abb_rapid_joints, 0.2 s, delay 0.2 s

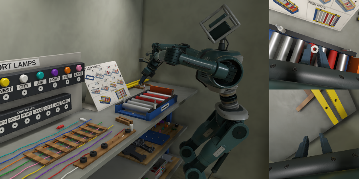R joints 111 66 -121 36 -76 90 -71, 429 -682 971, 0 0 -100, 63 -78 0, 30. L joints 106 12 -103 95 -105 66 69, 521 -51 983, 49 -17 -85, -33 -94 0, 17. Torso joints 356. Base. Camera 449 1520 1365, 7 -96 -27, -100 -8 4
T_ROB_R: MoveAbsJ [111.3,66.1,-121.2,36.0,-75.5,90.1,-71.2], vmax, fine, tool0;
T_ROB_R: g_MoveTo 30.4;
T_ROB_L: MoveAbsJ [105.7,11.7,-102.8,94.7,-105.1,66.0,69.5], vmax, fine, tool0;
T_ROB_L: g_MoveTo 17.1;
Set_torso [356.2];
Set_base [0.0,0.0,0.0];

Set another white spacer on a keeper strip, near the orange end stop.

T_ROB_R: MoveAbsJ [111.3,66.0,-121.2,35.9,-75.5,90.2,-71.3], vmax, fine, tool0;
T_ROB_L: MoveAbsJ [104.1,-4.2,-100.0,81.1,-103.4,66.8,67.1], vmax, fine, tool0;
T_ROB_L: g_MoveTo 7.7;
Set_base [0.1,0.2,0.0];
